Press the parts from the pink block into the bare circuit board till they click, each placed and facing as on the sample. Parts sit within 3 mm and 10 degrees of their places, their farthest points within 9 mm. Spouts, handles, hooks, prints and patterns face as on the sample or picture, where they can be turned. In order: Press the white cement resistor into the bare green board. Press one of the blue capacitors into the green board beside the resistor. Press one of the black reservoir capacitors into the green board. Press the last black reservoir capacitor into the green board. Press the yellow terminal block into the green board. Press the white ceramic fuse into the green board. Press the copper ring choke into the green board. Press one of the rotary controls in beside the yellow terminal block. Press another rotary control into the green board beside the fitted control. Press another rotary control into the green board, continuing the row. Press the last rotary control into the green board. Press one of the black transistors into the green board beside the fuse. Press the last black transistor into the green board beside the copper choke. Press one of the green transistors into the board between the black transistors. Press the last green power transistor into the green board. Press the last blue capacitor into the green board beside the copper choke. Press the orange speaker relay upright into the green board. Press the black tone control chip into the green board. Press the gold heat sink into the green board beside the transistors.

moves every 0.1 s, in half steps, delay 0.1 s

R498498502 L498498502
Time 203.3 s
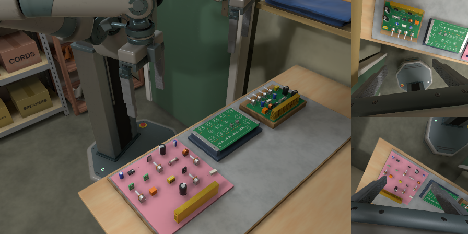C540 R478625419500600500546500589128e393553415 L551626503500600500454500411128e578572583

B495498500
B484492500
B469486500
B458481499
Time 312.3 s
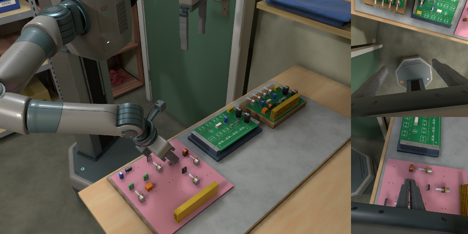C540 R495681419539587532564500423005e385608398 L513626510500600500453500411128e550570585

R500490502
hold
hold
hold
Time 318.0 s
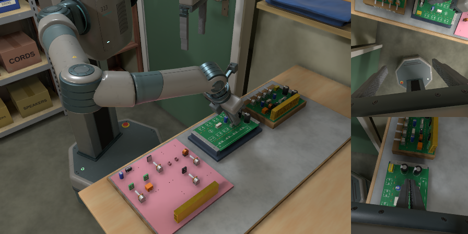C540 R547675455538587532564500423014e442605407 L513626510500600500453500411128e550570585

hold
R498494502500500500500
R498486502
R498474500
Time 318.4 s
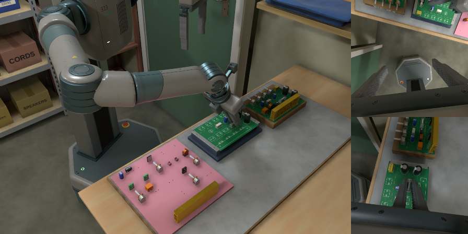C540 R547675455538587532564500423013e441604407 L513626510500600500453500412128e550570585

R488460495496500502500
R473450486494500506500
R450454472489498513500
R426468455483498519503
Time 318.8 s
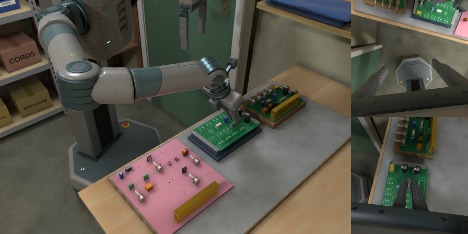C540 R545669454537588530564500423013e439600406 L513626510500600500453500412128e550570585

R401482439478496526500e467456490
R382496425474496532500e461460489
R369508415470494534500e453462487
R365520414468494534500
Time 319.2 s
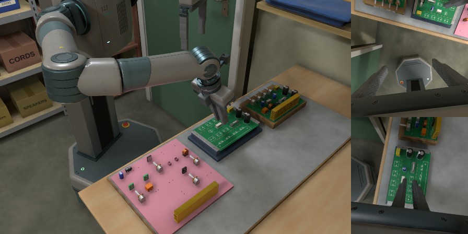C540 R529666443523595520566500425016e431593404 L513626510500600500453500412128e550570585

R376534421470496532500
R393544432474496530500
R416546448480498524500
R437538461485498517500
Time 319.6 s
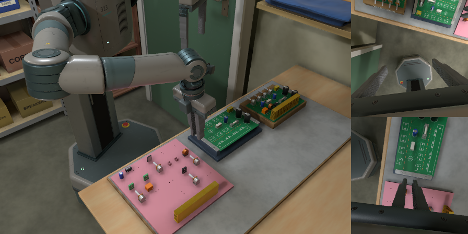C540 R510672430506600505568500426016e425592402 L512626510500600500453500411128e550570585

R462522479491498511500
R481510489
hold
hold
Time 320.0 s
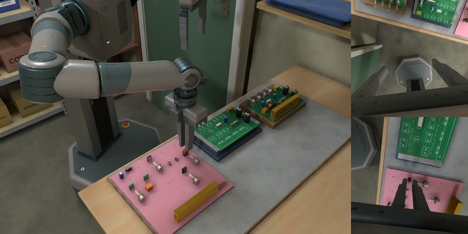C540 R504676426501600500568500427016e424593401 L513626510500600500453500411128e550570585

hold
R498510502
R498520502
R498528502
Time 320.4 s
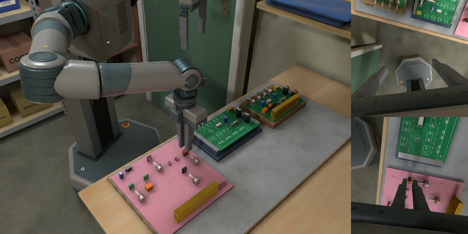C540 R503678426500600500568500427016e424594401 L513626510500600500453500411128e550570585

R500528502
R500522502
R500516502
R498508502
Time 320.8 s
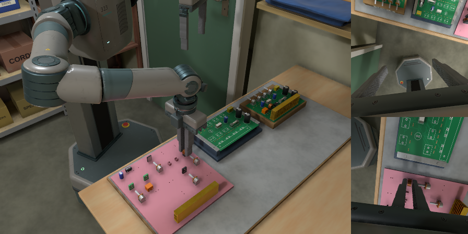C540 R504682426500600500568500427016e424596401 L513626510500600500453500411128e550570585

hold
hold
R498498502500502500484
hold
hold
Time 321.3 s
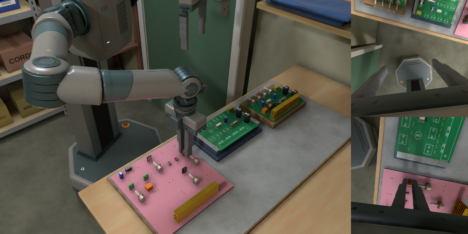C540 R503683426500600500568500427009e424596401 L513626510500600500453500412128e550570585

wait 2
R500496502
R500492502
R500488502
R500486504
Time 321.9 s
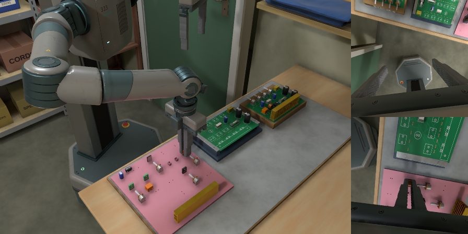C540 R504682426500600500568500427009e424596401 L513626510500600500453500411128e550570585

hold
hold
hold
hold
R504484506
